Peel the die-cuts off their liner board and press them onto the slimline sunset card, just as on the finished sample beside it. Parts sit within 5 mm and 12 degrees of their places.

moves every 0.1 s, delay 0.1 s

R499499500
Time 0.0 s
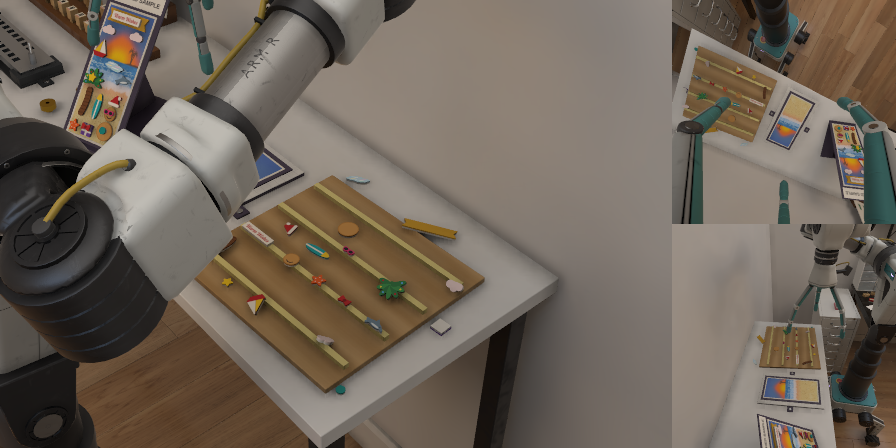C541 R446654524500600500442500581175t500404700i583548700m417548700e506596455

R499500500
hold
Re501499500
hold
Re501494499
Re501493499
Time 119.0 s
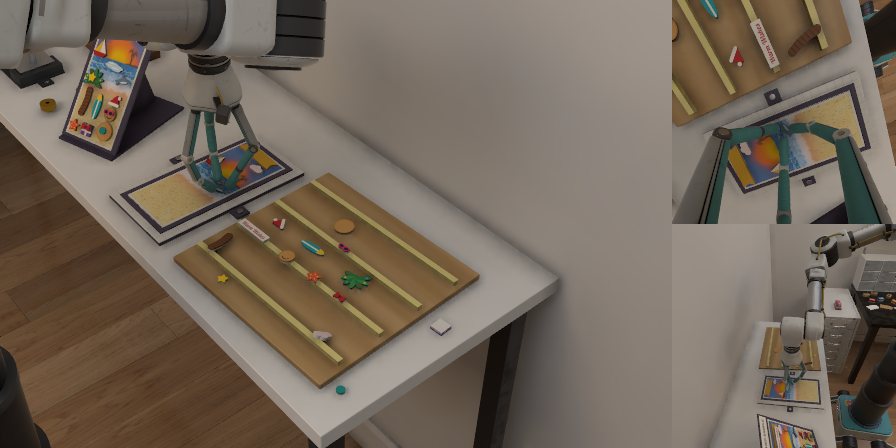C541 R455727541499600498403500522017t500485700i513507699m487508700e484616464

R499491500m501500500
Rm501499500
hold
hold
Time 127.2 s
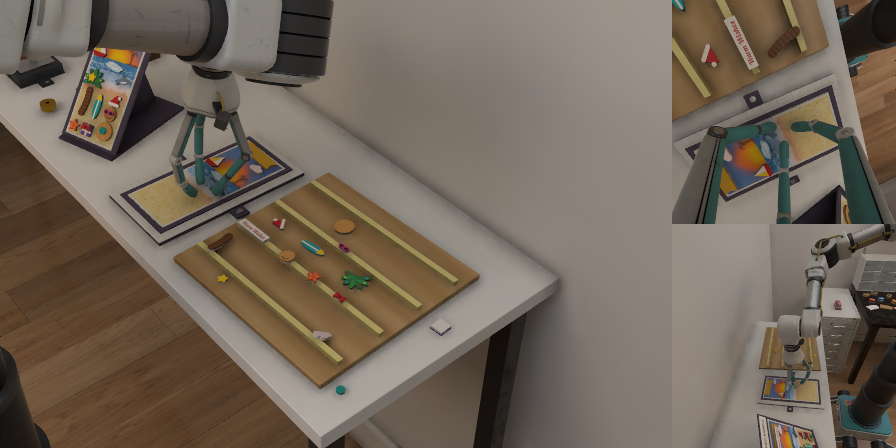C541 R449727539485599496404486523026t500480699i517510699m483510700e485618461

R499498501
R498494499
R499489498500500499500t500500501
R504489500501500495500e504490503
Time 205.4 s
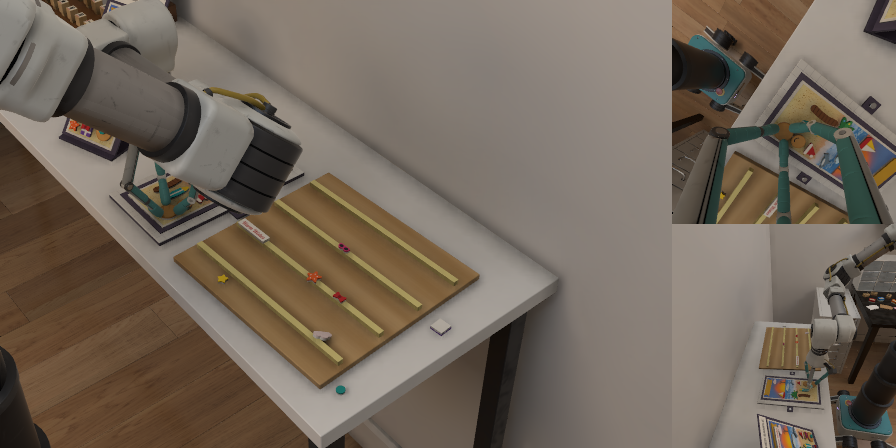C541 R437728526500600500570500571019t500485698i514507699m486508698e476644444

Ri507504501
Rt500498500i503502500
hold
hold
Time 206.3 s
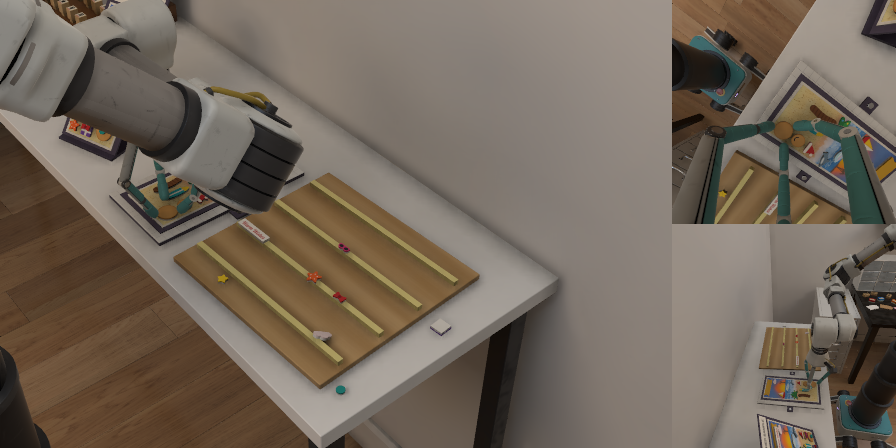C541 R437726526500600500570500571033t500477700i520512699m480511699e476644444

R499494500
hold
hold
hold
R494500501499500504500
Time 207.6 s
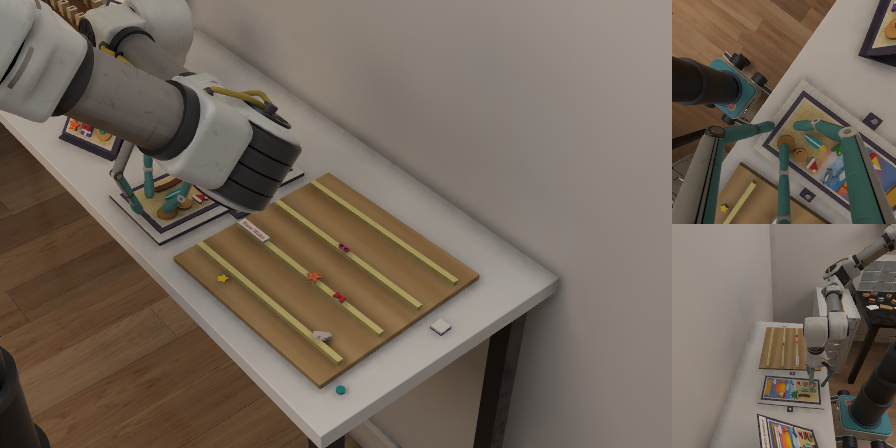C541 R431726527485599496569514571033t500478700i520512699m480511699e475644445

hold
hold
R499500500
hold
hold
R499501500m501500500
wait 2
R498501500
hold
R498501500m500501501
hold
Rm499501501
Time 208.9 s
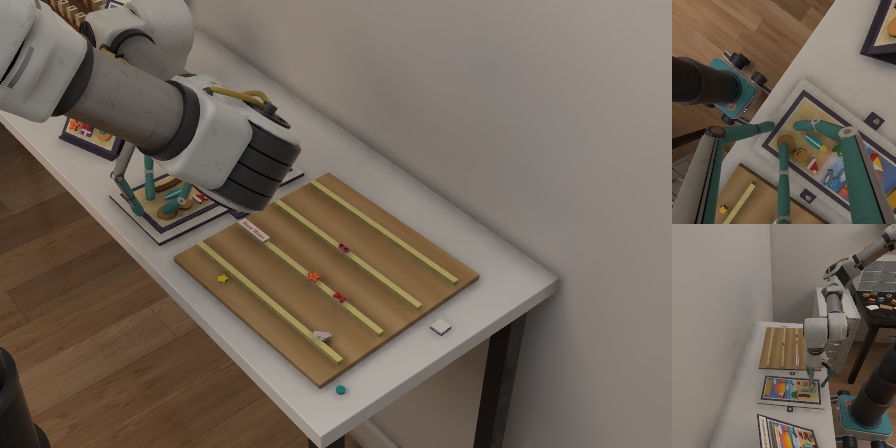C541 R431727527485599496569514571032t500478700i520512699m481511699e475644445

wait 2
R498498500
R498496499m499501502
R495495492m499501502
R493496485
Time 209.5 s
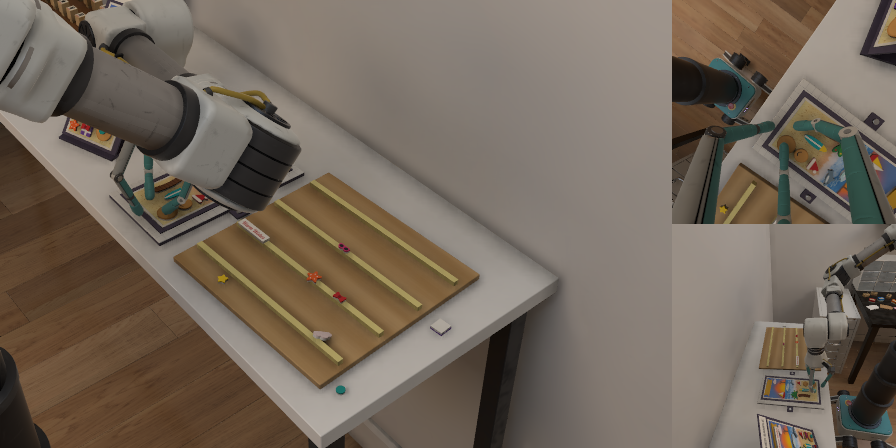C541 R431726526485599496569514571033t500478700i520512699m480512700e475644445

R493499485m500500499
R495503490
R498504496m501499499
R498504499
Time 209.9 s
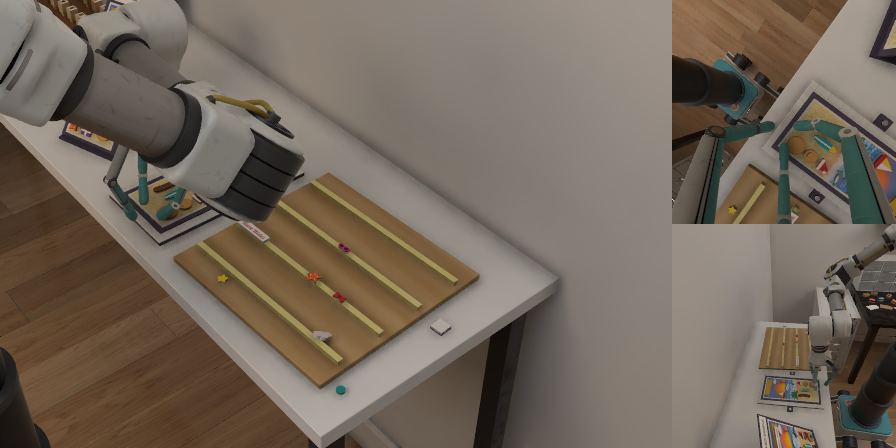C541 R430726522485599496569514571033t500478700i520512699m480512700e476645442

R499502501
R499501502
R500500503
R500499503
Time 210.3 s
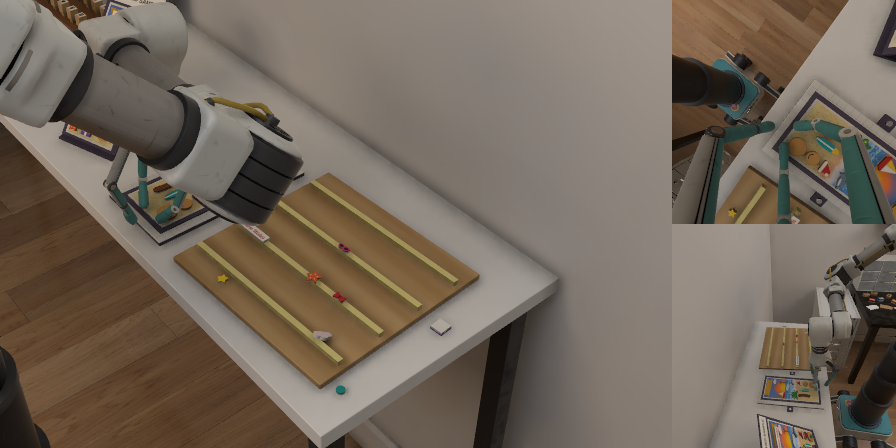C541 R429727522485599496569514571032t500478700i520512699m481511700e476645442

R500499502
R499498501
R498494499
R499490498501500499500
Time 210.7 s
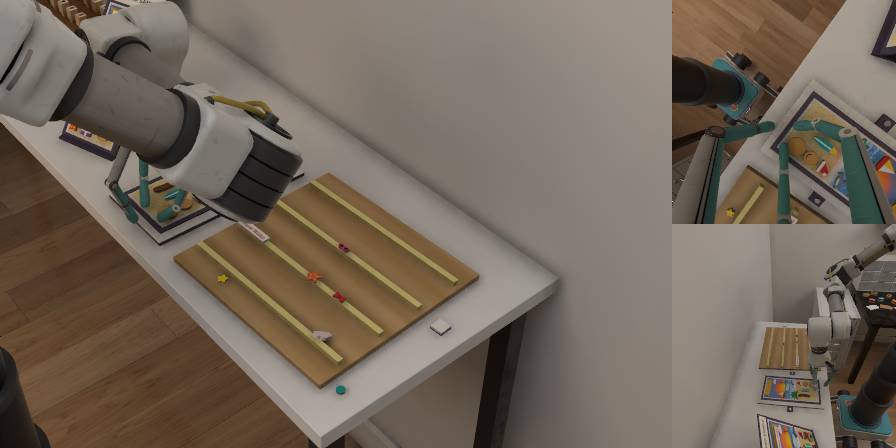C541 R430727523485599496569514571032t500478700i520512699m481511700e476645442

R505490501502500495500
R512493506503500490500
R515496510503500488500
R515498511503500488500
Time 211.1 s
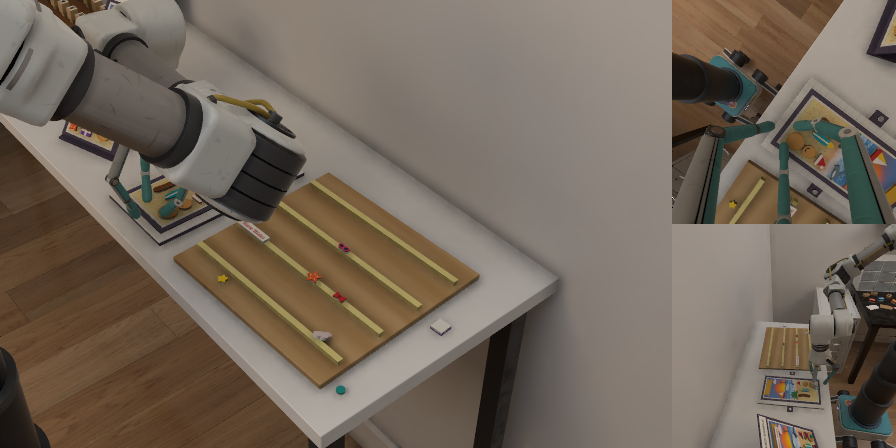C541 R432725524491600498570508571032t500478700i520512699m481511700e476644443

R511499507
R506499504501501495500
hold
hold
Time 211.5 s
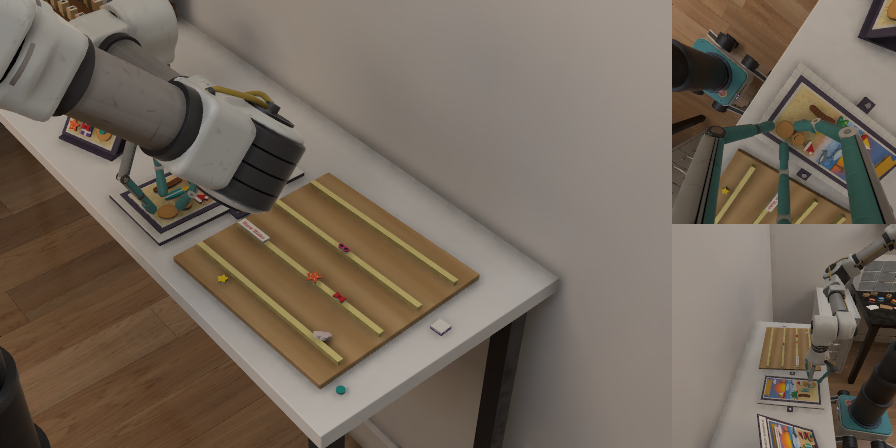C541 R437725526499600500570501571032t500478700i520512699m481511700e476644444

hold
hold
R499499495495499501500
R500499490491499502500e501494509
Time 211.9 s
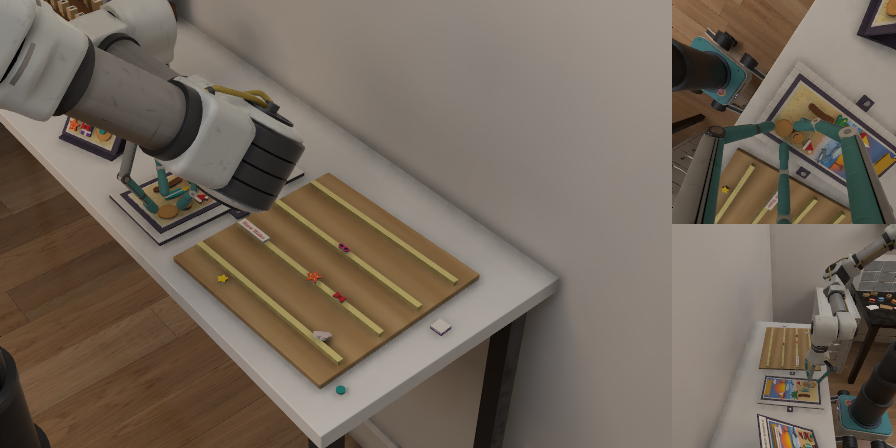C541 R437725526500600499571501571032t500478700i520512699m481511700e476644445

R501500488488500503500e501493511
R501501487488500503500
R500503491491500502500
R500504494
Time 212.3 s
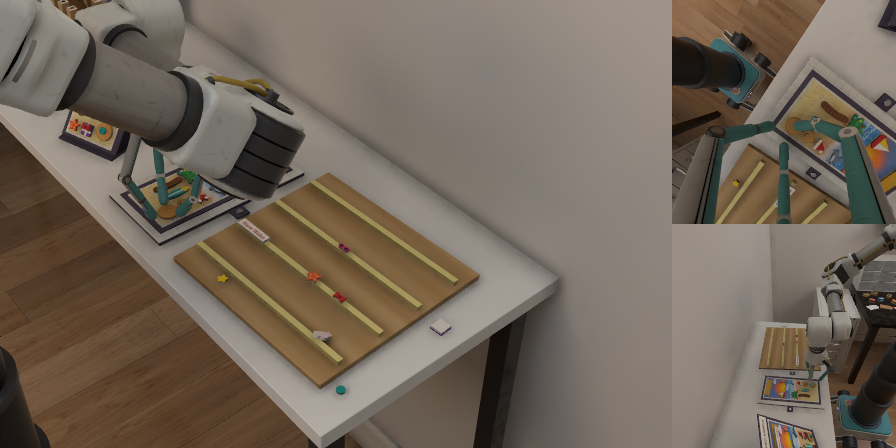C541 R437725521497599487570512570032t500478700i520512699m481511700e476642448

R499505498
hold
R498503500
hold
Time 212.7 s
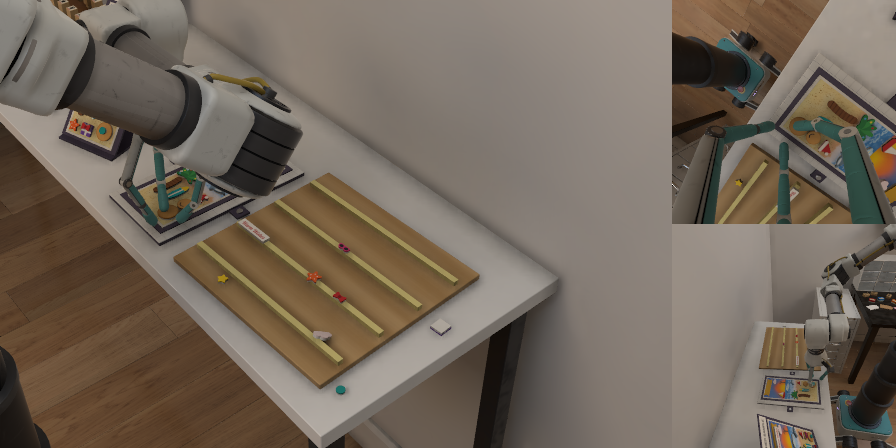C541 R437726521496599485570513570032t500478700i520512699m481511700e475642448

hold
hold
R499500500
Ri500500501
hold
R499501500
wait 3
R499499499
R498496499
R490496499
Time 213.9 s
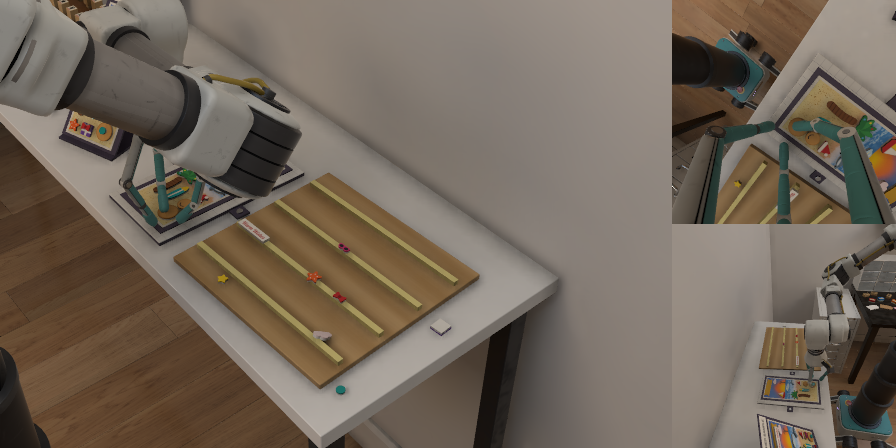C541 R437727521496599485570513570032t500478700i519511700m481511700e475642448

R483496499i501500500
R483499499
R489502499i500500499
R495504500
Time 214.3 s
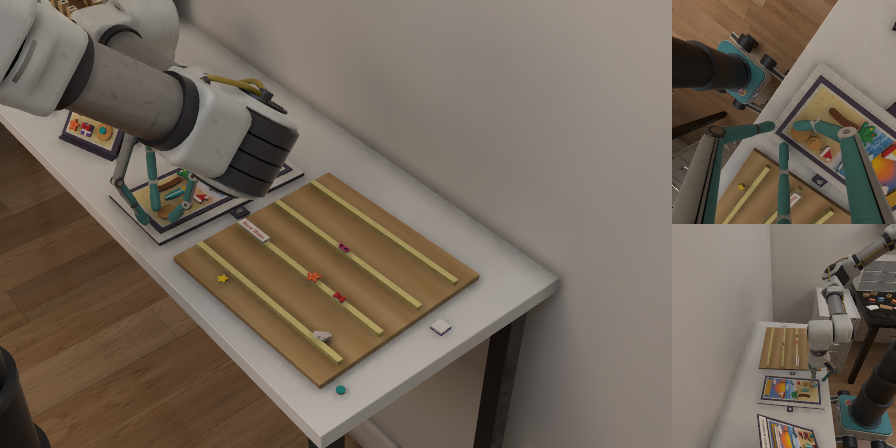C541 R433726520496599485570513570032t500478700i520511700m481511700e474643449

R498504500
R500502501
hold
R502500501
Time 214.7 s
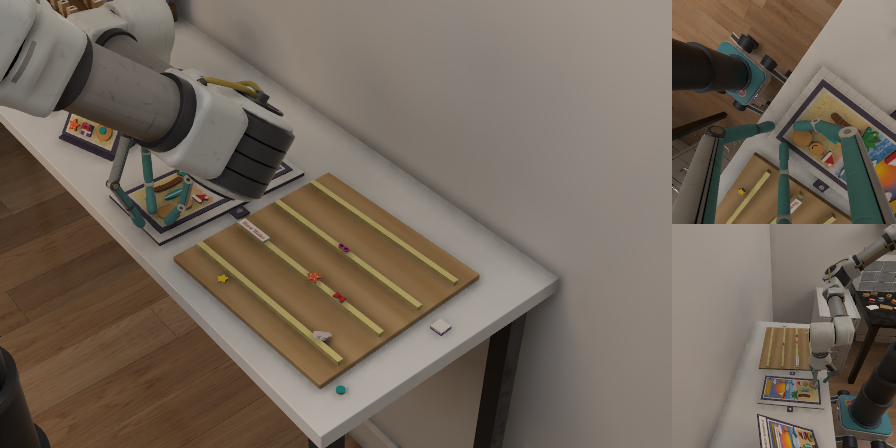C541 R433727520496599485570514570032t500478700i520511699m481511700e473644449

R502499501
hold
R500498500
R498494499
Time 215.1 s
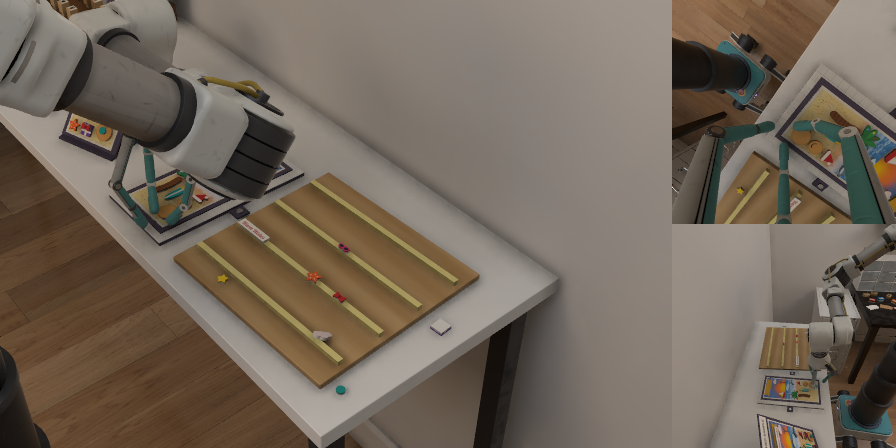C541 R434727520496599485570513570032t500478700i520511699m481511700e474643449

R497490500
R500490505505500499500
R504493511509500498500
R508496514512500497500
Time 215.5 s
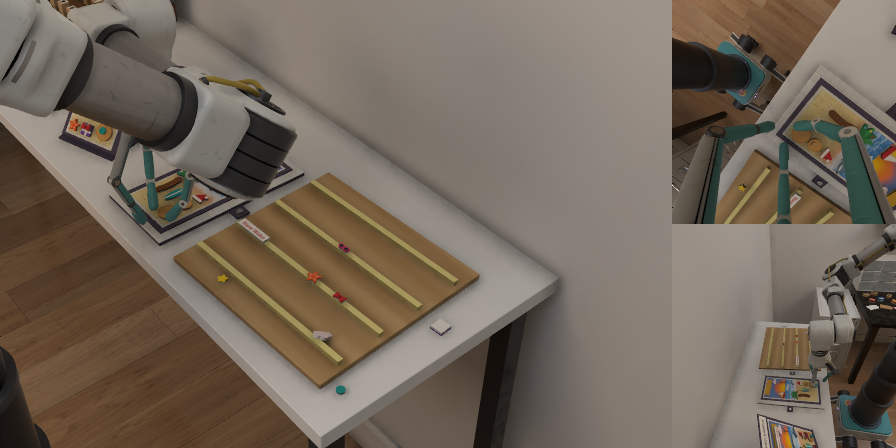C541 R434725521497599487570511571032t500478700i520511699m481511700e475643448

R508498513512500497500
R505499509
hold
R500499502502500499500
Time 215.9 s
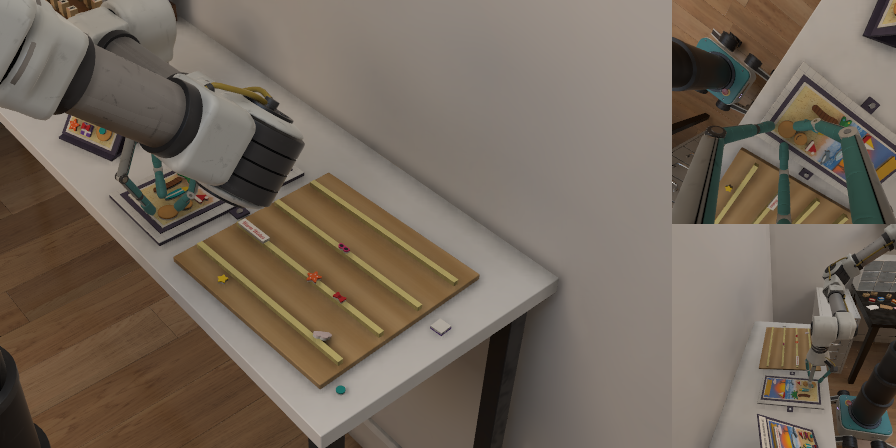C541 R437725526500600498570501571032t500478700i520511699m481511700e476643445

hold
hold
hold
R504496497500498500500t500505500i497498501m505497500
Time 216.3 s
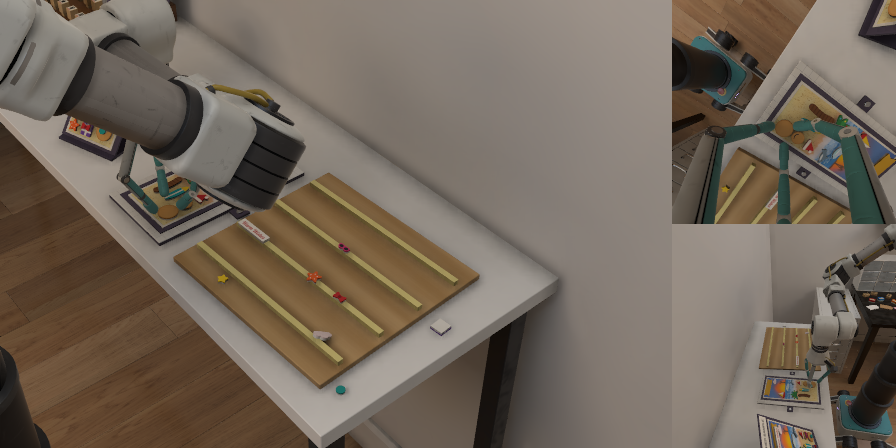C541 R437724526500600500570500571032t500478700i520511699m481511700e476643444

R512492491500496500500e514491490
R528491481500491500500t500505500i496498500e525486478
R542492471500487500500m503498499e532481466
R552494463500484500500t500506498i492495497m508496497e536478457
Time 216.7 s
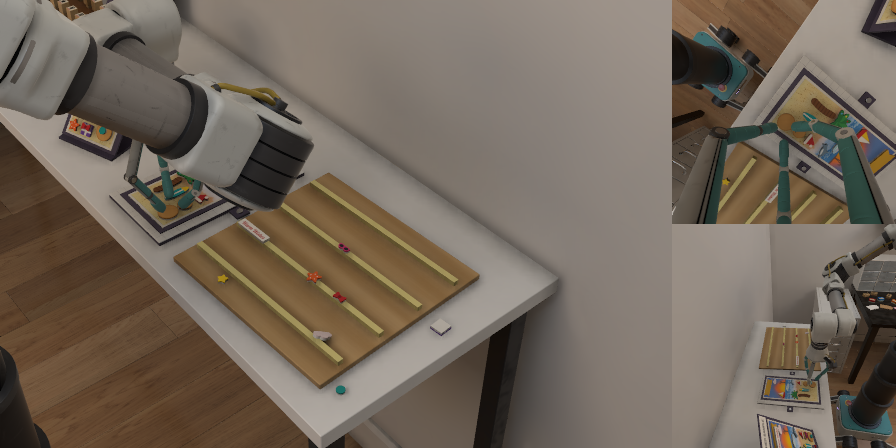C541 R442723523500600500566500575022t500483700i516509700m486508700e482640439

R557495459500482500500t500501500i498499500m500500499
R559497458500481500500m498501501
R560498457499481500500
R560499458499481500500
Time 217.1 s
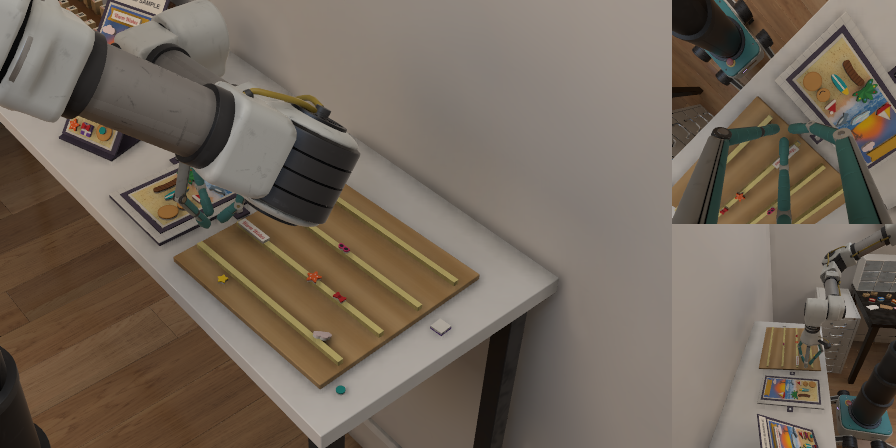C541 R460722510500600500550500587018t500485699i513508699m487507699e493633423

R560499458499481500500
R559498459500481500500e519472454
R556497461500482500500e516472457
R544497468500485500500e512477466
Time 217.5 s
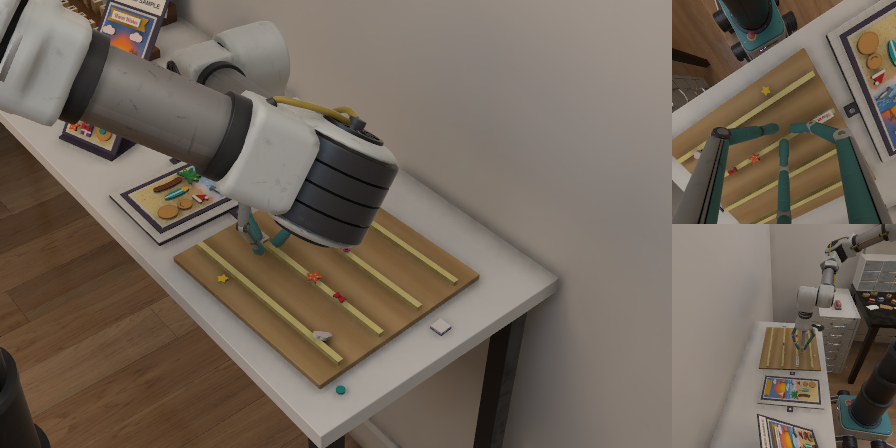C541 R480721496500600500531500595019t500484699i514508699m486508700e499624408

R532497477500489500500
R517498487
hold
R502498499
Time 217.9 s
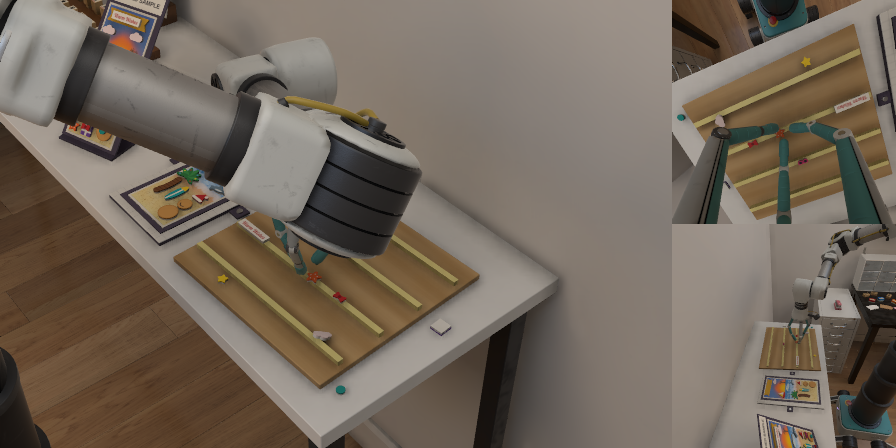C541 R490721489499600500519500598019t500484699i514508699m486508700e501620402

hold
hold
hold
R500503500
R501507500
